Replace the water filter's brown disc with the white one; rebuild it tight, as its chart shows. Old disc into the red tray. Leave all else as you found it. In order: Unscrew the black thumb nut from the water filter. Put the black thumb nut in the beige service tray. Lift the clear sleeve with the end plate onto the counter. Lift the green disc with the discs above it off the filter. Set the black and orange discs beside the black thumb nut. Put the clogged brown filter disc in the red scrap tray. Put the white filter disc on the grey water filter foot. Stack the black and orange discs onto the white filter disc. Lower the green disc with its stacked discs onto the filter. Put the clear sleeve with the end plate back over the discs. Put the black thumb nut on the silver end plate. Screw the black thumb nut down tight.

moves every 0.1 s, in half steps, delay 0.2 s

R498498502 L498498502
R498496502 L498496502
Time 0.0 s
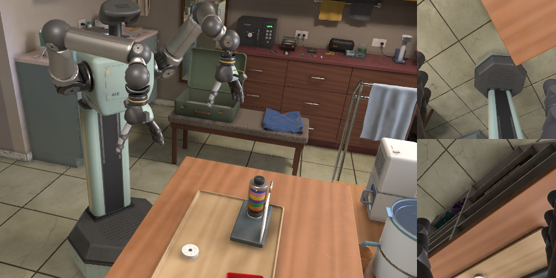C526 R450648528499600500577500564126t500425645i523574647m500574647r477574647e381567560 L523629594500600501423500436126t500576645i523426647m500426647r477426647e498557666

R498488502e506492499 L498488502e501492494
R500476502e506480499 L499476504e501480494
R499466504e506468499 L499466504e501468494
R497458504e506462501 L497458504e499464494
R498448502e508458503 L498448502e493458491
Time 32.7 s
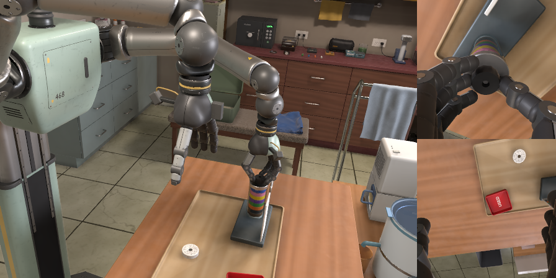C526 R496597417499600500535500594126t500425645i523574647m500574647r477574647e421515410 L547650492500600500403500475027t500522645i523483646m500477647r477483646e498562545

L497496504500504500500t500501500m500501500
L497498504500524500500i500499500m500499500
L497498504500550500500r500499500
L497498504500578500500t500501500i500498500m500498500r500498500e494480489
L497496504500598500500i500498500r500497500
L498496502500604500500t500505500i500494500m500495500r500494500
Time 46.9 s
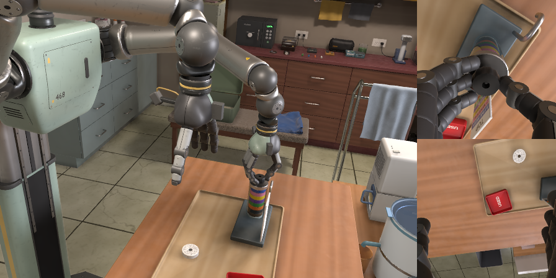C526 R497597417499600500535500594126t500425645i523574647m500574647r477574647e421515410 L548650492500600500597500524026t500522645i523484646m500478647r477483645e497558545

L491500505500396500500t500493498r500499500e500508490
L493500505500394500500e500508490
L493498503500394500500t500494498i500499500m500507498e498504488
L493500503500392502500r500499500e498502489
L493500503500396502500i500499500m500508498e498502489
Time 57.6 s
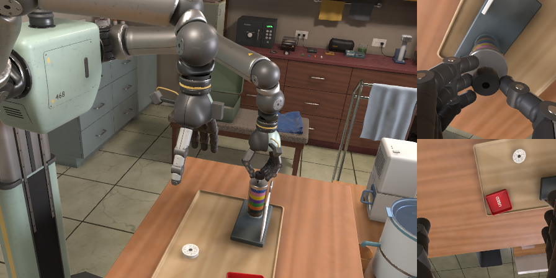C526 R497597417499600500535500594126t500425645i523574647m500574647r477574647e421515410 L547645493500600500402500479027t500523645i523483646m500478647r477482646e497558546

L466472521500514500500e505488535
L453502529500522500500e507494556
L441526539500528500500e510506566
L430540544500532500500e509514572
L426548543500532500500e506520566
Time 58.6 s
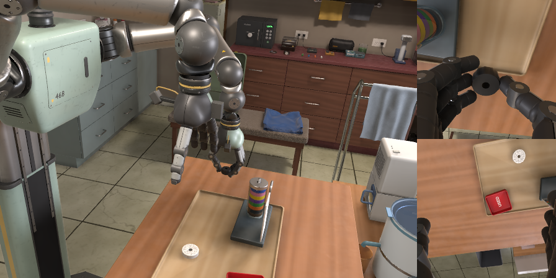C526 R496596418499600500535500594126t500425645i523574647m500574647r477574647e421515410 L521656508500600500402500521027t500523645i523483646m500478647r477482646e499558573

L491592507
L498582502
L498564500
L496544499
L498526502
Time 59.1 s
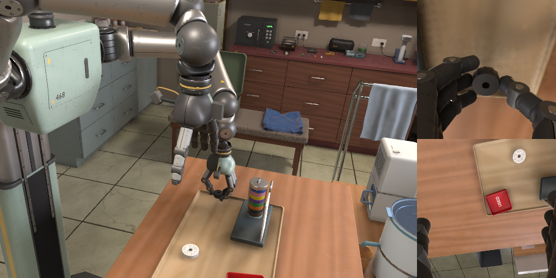C526 R497597418499600500535500594126t500425645i523574647m500574647r477574647e421516410 L518681511499600500404499526027t500523645i523483646m500478647r477482646e500572573

L498518502
hold
hold
hold
L498506500t500497499m500504499
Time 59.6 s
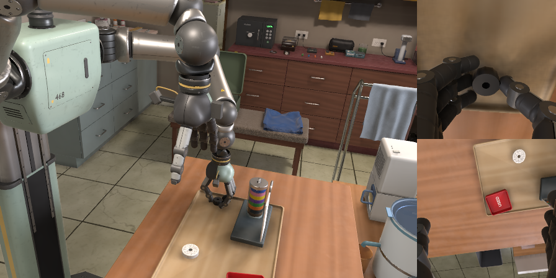C526 R496596418499600500535500594126t500425645i523574647m500574647r477574647e421516410 L518686511500600500403500526027t500523645i523483646m500478647r477482646e501576572

Lt500499500m500501500
Lt500501500m500499500
Li500499500r500499500
Lt500501500i500498500m500498500r500498500
L496504501t500502500
L496492501t500504501i500496500m500495501r500496500
L496474501t500509500i500491500m500491500r500491500e502478498
L498444500t500511500i500488500m500489500r500489500
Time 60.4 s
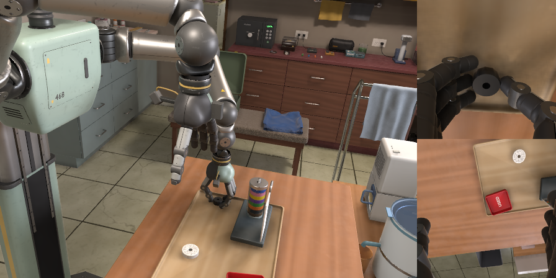C526 R497597418499600500535500594126t500425645i523574647m500574647r477574647e421516410 L518686511500600500404500526029t500524645i523482646m500477646r477481646e501576572

L498420500t500511500i500487501m500490500r500488501
L496406501t500511500i500487500m500490500r500488500
L496402501t500511500i500487500m500490500r500488500
L500398500i500490500r500490500e493446505
L505402497e490434496
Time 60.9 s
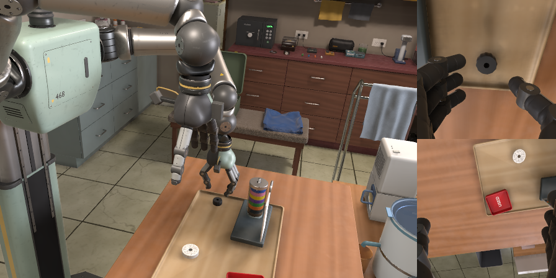C526 R496596418499600500535500594126t500425645i523574647m500574647r477574647e421515410 L518668510500600499404500526057t500538645i523465647m500463647r477465647e500564576

L521408485500498500500t500503500e489432478
L541418472502496500500e492448460
L559446463502494500500e498474437
L574466453500492500500e501490419
L581482450500490500500e501506407
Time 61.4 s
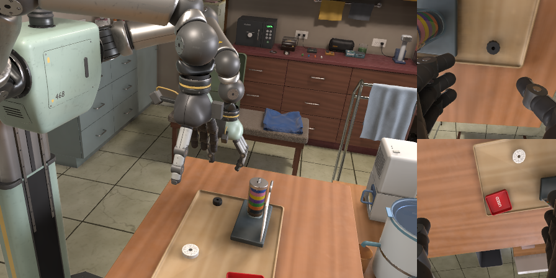C526 R496596418499600500535501594126t500425645i523574647m500574647r477574647e421516410 L525644506500600500403500524069t500544645i523457647m500457647r477457647e497549569

L579494452500492500500e496514398
L563518461500494500500
L543540472498496498500
L525560486
L509568497500498498500
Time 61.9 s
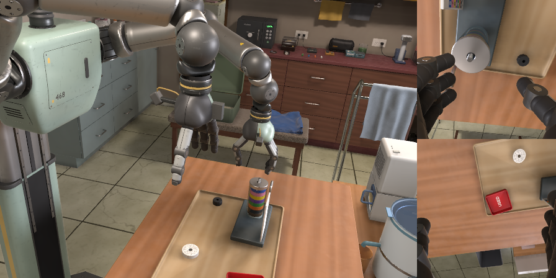C526 R497597417499600500535500594126t500425645i523574647m500574647r477574647e421516410 L544642495499600500402499518069t500544645i523457647m500457647r477457647e497552550

L502556502
L498538502
L498518502
hold
hold
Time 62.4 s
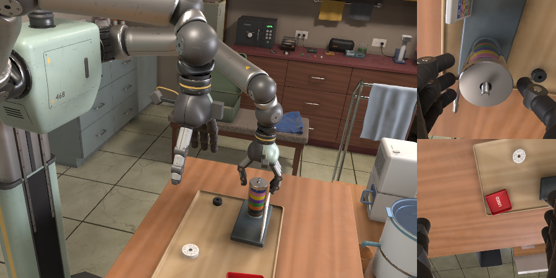C526 R497597417499600500535500594126t500425645i523574647m500574647r477574647e421516410 L547658493500600500401499516069t500544645i523457647m500457647r477457647e498563544

hold
L498500502t500498500i500502500m500502500r500502500
Lt500495500i500505500m500505500r500505500
L496500501t500491500i500509500m500508500r500508500
Lt500489500i500511500m500511500r500510500
Lt500488500i500511500m500512500r500511500
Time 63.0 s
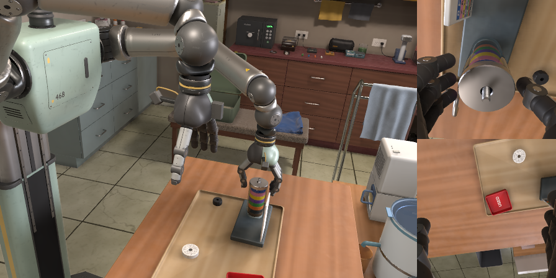C526 R497597417499600500535500594126t500425645i523574647m500574647r477574647e421516410 L548658492500600500401500516066t500543645i523459647m500459647r477459647e498563544

Lt500499500i500500499m500501500r500501500
Lt500497499i500499499m500502499r500499499
Lt500492498i500500499m500504498r500500499
Lt500491498m500506499r500502499
Lt500489498i500505500m500509499r500505500
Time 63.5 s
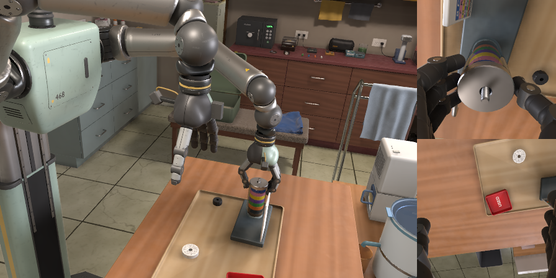C526 R496597417499600500535500594126t500425645i523574647m500574647r477574647e421516410 L547658492500600500401500516053t500536645i523468646m500464647r477467646e498563544

Li500505500m500511499r500505500
L498496502i500505500m500512499
L498484502t500490498m500513498r500503499
L496468501
L496446501
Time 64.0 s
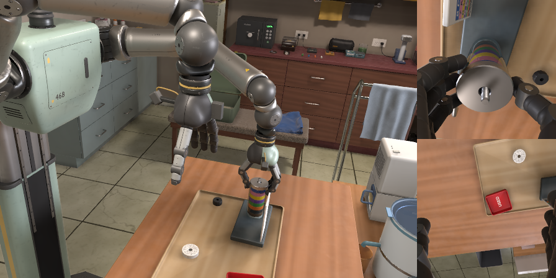C526 R497597417499600500535500594126t500425645i523574647m500574647r477574647e421516410 L547658492500600500401500516051t500533645i523470646m500464647r477472646e498563544

L496426501
L496412501
L496408501e484448487
L496408501e479440482
L496410501e475442478
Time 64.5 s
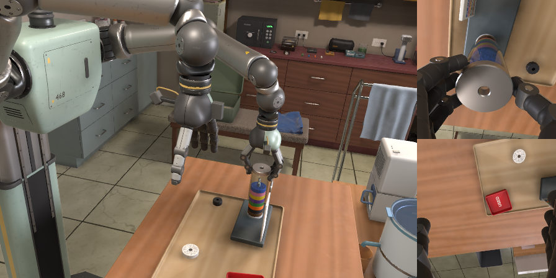C526 R497597417499600500535500594126t500425645i523574647m500574647r477574647e421515410 L547640492500600500401500516051t500533645i523471646m500464647r477472646e496551545

L497416504e474450476
L499424506500502500500e475458478
L507448521500504500500e483472489
L518472539500504500500e494488501
L529494561500508500500e506502515
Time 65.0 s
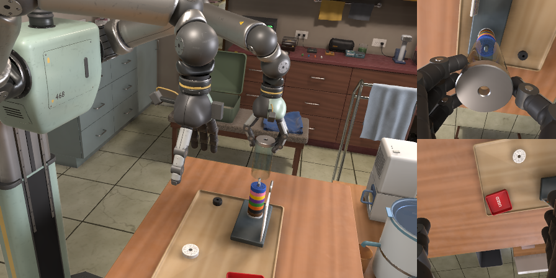C526 R496597417499600500535500594126t500425645i523574647m500574647r477574647e421516410 L548620493500600500401500517051t500533645i523471646m500464647r477472646e490539542

L538506579500512500500e512510526
L544514590500512500500e514514529
L546520594500512500500e514522527
L539532583500512500500e517532521
L535550572500510498500
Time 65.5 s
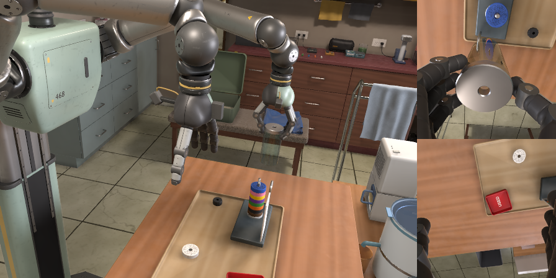C526 R497597418499600500535500594126t500425645i523574647m500574647r477574647e421516410 L558619512500600500403500526051t500533645i523471646m500464647r477472646e492538551

L523574548500508498500i500504499r500501500
L512592528
L502600512e522574502
L497600504e520582499
L496596501500500500500
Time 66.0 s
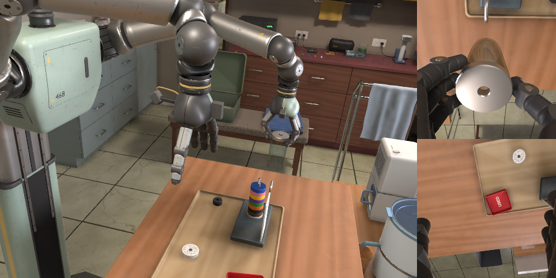C526 R497597418499600500535500594126t500425645i523574647m500574647r477574647e421516410 L566638526500600500406500533051t500533645i523471646m500464647r477472646e498551557

L496584501
L494562499
L494542501
L496526501e504536488
L496518501e500534486
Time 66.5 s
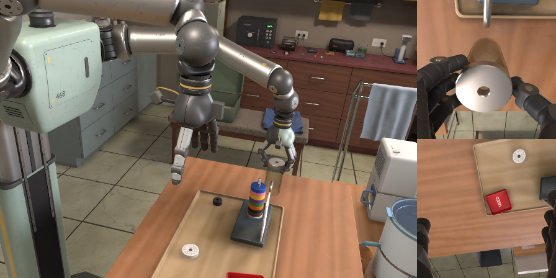C526 R497597418499600500535500594126t500425645i523574647m500574647r477574647e421515410 L566660526499600500406499533051t500533645i523471646m500464647r477472646e500564557

hold
L496500501
hold
hold
L496500499t500492499i500503499m500509499r500501500
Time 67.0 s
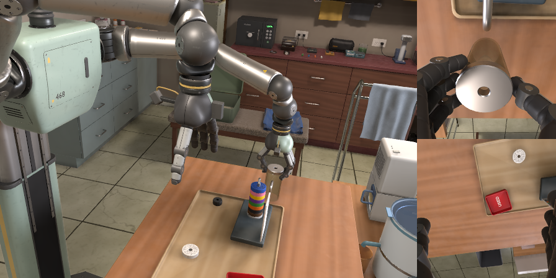C526 R497596418499600500535500594126t500425645i523574647m500574647r477574647e421515410 L566665526500600500406500533051t500533645i523471646m500464647r477472646e500569557

L496502499t500497500i500501500m500503500r500501500
Lt500501500i500499500m500499500r500499500
L494502501
Li500499500m500499500r500498500
L496500501t500501500i500498500m500499500r500498500
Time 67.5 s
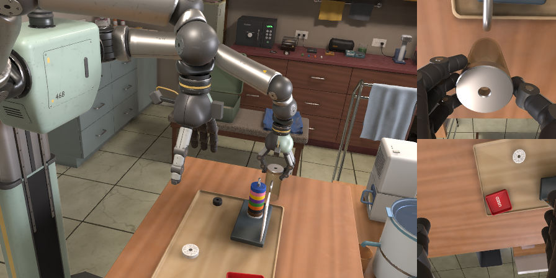C526 R496596418499600500535500594126t500425645i523574647m500574647r477574647e421516410 L566665526500600500406500533053t500535645i523471646m500464647r477472646e500569556

L496486501t500503500i500497500m500497500r500496500
L494470499t500507500i500491500m500493500r500491500
L491452494t500509500i500489501m500491500r500488501
L486440486500502500500m500494500r500490501
L473446463500506500500i500495500m500498499
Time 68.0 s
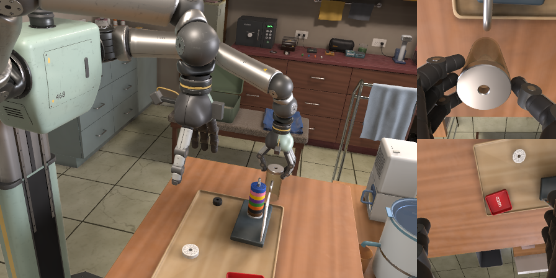C526 R497597418499600500535500594126t500425645i523574647m500574647r477574647e421516410 L566662526500600500406500533060t500537645i523467646m500460647r477467646e500568557

L461456439500510500500m500501500r500497500
L455464428502512500500m500502500
L454466422500512500500i500499500m500502500
L452470417500512500500e489480454
L453480426500512500500e490486450
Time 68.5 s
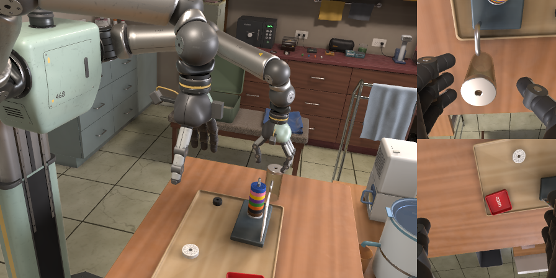C526 R497596418499600500535500594126t500425645i523574647m500574647r477574647e421516410 L559650514500600500408500539071t500544645i523458646m500455647r477457647e499559555

L460502435500510500500e491502452
L467530450500506500500
L478564470500504502500
L490582486
L494584497500502500500
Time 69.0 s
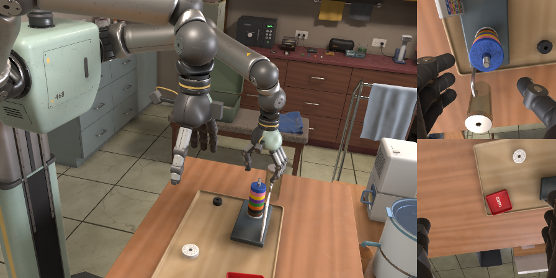C526 R496597417499600500535500594126t500425645i523574647m500574647r477574647e421516410 L548650493500600500412500548070t500544645i523457647m500457646r477457647e497559544

L498570502
L497554504
L495536503
L498516502
hold
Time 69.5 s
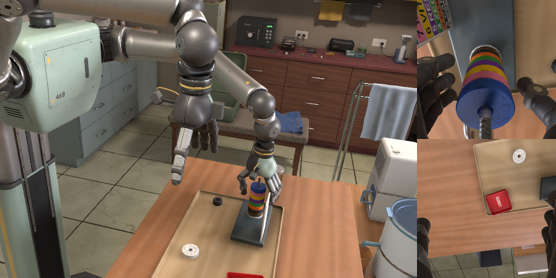C526 R497597417499600500535500594126t500425645i523574647m500574647r477574647e421515410 L547670493500600501413499549070t500544645i523457647m500457646r477457647e498571542

hold
hold
Ri500502499r500502499
Ri500510496r500510496
Ri500517491r500517491
Ri500515492r500515492
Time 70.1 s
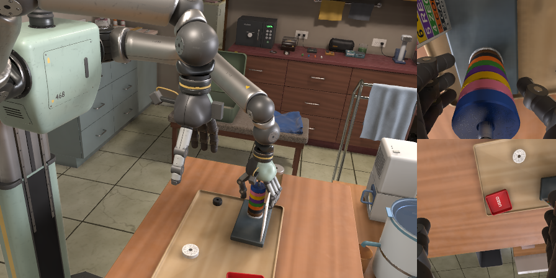C526 R497597417499600500535500594126t500425645i523577646m500574647r477577646e421516410 L548671492500600500413500549070t500544645i523457647m500457646r477457647e498571541

Ri500520486r500520486
hold
hold
hold
hold
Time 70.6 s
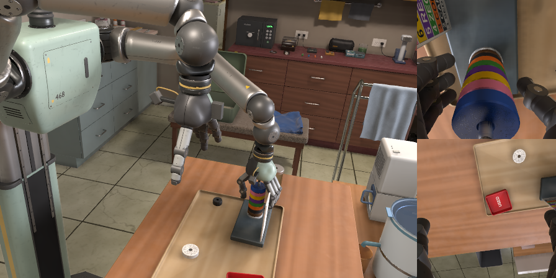C526 R497597417499600500535500594126t500424645i523600631m500574647r477600631e421516410 L548671492500600500413500549070t500544645i523457647m500457646r477457647e498571541

Rt500504500m500497500 L496500501t500496500i500504500m500504500r500503500
Rt500507500m500493500 Lt500493500i500507500m500507500r500507500
Rt500510500m500491500 L498500502t500490500i500510500m500510500r500510500
Rt500510500m500490500 Lt500488500i500511500m500511500r500511500
Rt500509500m500490500 Lt500488500i500512500m500512500r500512500
Rt500508500m500489500 Lt500488500i500512500m500512500r500512500
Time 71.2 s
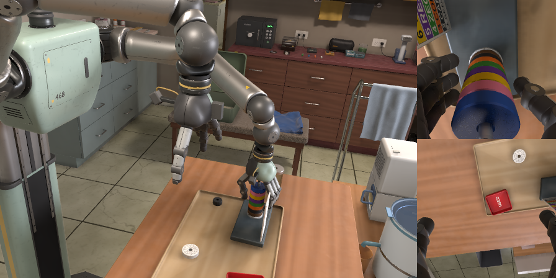C526 R497597417499600500535500594115t500433645i523602629m500565647r477602629e421516410 L548671492500600500413500549056t500538645i523465647m500464647r477464647e498572541

Rt500507499m500489499 Lt500499500i500501500m500501500r500501500
Rt500506499m500489499 Lt500496498i500499499m500502499r500499499
Rt500506500m500490500 Lt500492497i500500499m500504498r500500499
Rt500507500m500494500 Lt500490497i500502499m500506498
Rt500508500m500494500 Lt500490498i500504500m500508499r500504500
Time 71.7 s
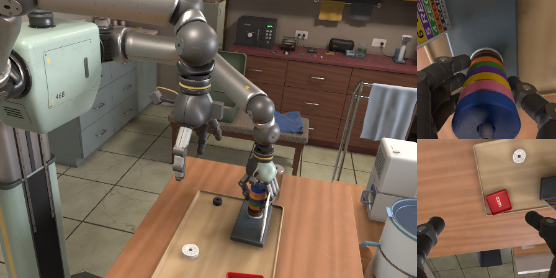C526 R496597417499600500535500594090t500443645i523602629m500550646r477602629e421516410 L548671492500600500413500549043t500531645i523473647m500470647r477473647e498572541

Rt500509500m500495500 Li500504500m500509499
Rt500509500m500496500 Lr500503499
Rt500501500m500499500 L498498502t500490498i500503499m500511498r500503499
Rt500501500i500499501m500493500r500499501
Rt500498499i500501500m500499500r500501500 L498496502
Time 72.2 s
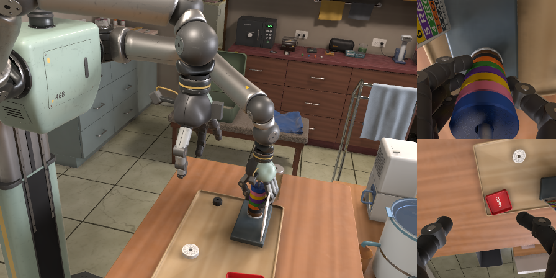C526 R496597417499600500535500594071t500453645i523602629m500541646r477602629e421516410 L548671492500600500413500549041t500529644i523477646m500470647r477477646e498572541

Rt500502499 L496486501
R497500504t500504500 L496472501
R502508512498498498500t500505500m500501500 L498454502
R506520525499496494500t500502500m500496500 L498438502
R513536543500496490500t500506500i500499501m500490499r500499501 L495430503e496458499
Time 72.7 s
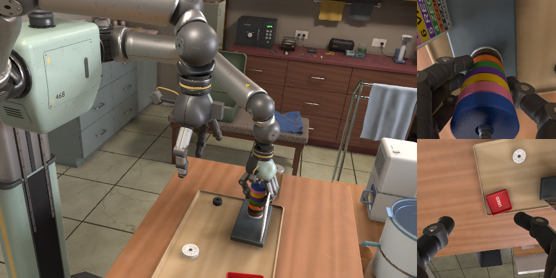C526 R497597418499600500535501594067t500455645i523602630m500539646r477602630e421516410 L547668492500600500413500549041t500528645i523477646m500470647r477479645e498568542

R523550556498494486500t500502500i500501499m500501500r500501499 L498428502e494458497
R528560567497492483500 L498430502e493464495
R531564572497490483500 L497432504e492466497
R530568576497490481500i500502498r500502498 L492438511e493466503
R530566576497490481500 L491450519e494464513
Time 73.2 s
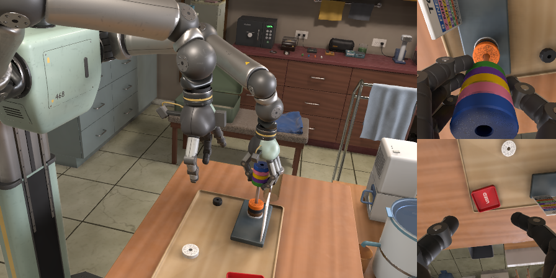C526 R502608429509600498530499595061t500459645i523601631m500537646r477601631e424520408 L548651492500600500413500549041t500528645i523477646m500470647r477479645e497559544

R528568575497490481500 L485468540e498466538
R529566573497490481500i500503497r500503497 L478484559
R529564573499490482500 L471498578
R533566574499490482500e549540538 L469502594
R533568574497490481500e549540546 L465504604
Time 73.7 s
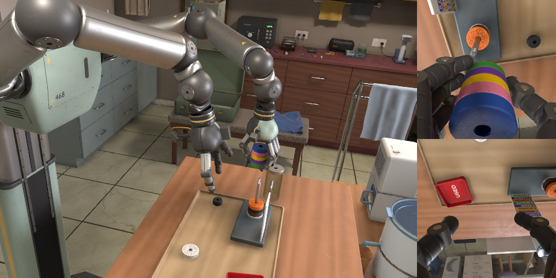C526 R512629452527596496520498598063t500459645i523601631m500539646r477601631e437531414 L544640502500600500413500549041t500528645i523477646m500470647r477479645e497548560

R531566572497492481500e549546548 L463502603
R529566570497492481500e547550550 L463500603
R527568569497490481500e544554554 L464502602
R529568571497490481500e541560557 L464502602
R529566570497490481500e537562559 L464502596
